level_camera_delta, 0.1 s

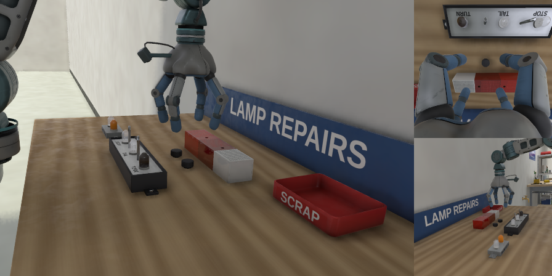R -33 163 742, 1 100 0, 36 0 93, 98, tips 0 -58 157, 59 0 157, 0 59 157, -59 0 157. Base. Camera 1130, 1 27 96, 100 -5 0

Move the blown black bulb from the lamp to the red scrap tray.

R477496480500500501499t500500500i500500500m500500500 B500500500
